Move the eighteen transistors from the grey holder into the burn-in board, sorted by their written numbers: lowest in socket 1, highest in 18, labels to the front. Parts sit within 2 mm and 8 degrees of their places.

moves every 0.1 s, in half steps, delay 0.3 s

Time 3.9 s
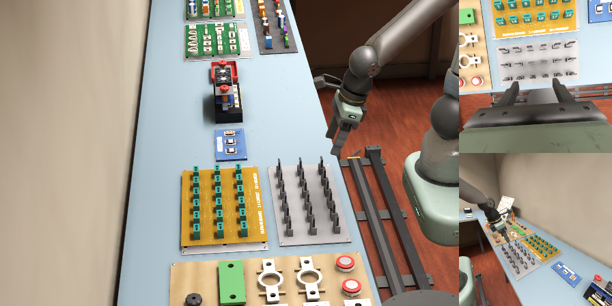C532 R551751652472596499496500600040e639644675

R465562458502498479500
R468556462501498481500
R474550466500500483500
R480544475501500487500
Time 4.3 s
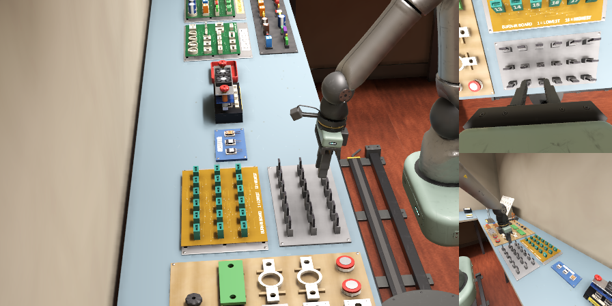C532 R543765643489599500496500600034e613646664

R485540483499500491500
R493538491
R497538497
R501532498500500500500
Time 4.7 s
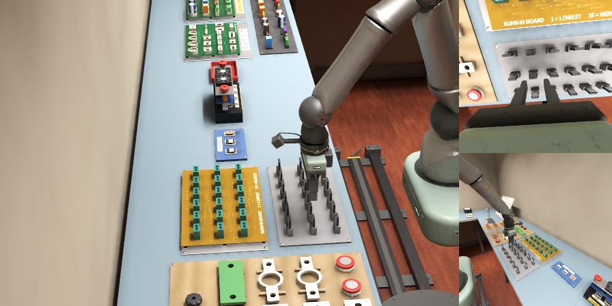C532 R538775637500600500496500600034e597651657

R500524500
R500514500
R500506500
R500502500
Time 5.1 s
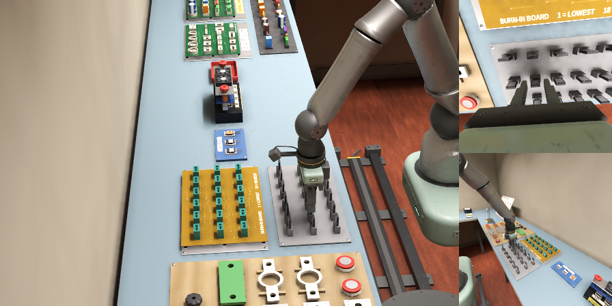C532 R538782637500600500496500600034e592654654

hold
hold
R500500500500500500466
hold
hold
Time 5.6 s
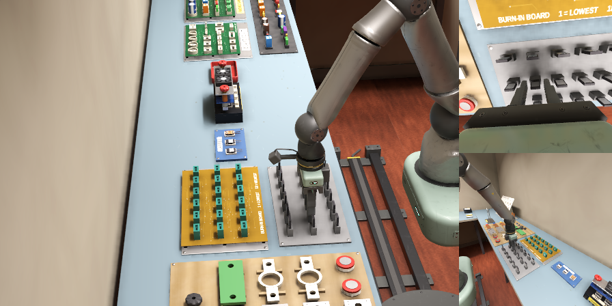C532 R538783637500600500496500600034e591654654

hold
R500498500
R500486500
R500470500
R500454500
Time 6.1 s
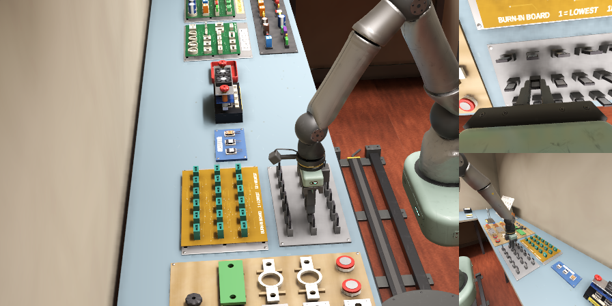C532 R538783637500600500496500600019e591654654

R498446499
R486452497
R467464491
R442480488
